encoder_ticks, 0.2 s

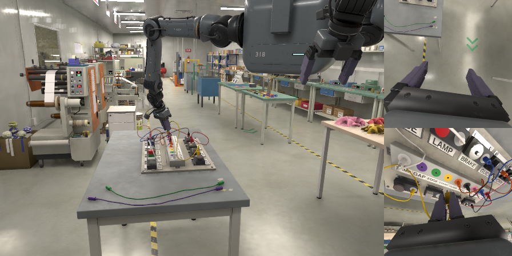R joints -23 100 -82 89 -9 15 -81, -130 -676 1006, -41 6 -91, -17 -99 1, 13. L joints 129 52 -116 127 -69 50 -156, 307 182 1352, -41 -29 -87, -57 82 0, 94. Torso joints 659. Base. Camera 1130 310 1408, -81 -53 -24, -55 84 1
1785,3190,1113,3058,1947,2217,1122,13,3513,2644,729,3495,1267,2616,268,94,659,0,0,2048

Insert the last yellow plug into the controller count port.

1782,3128,1179,2988,1780,2230,1064,0,3514,2645,729,3495,1267,2616,268,94,659,0,0,2048
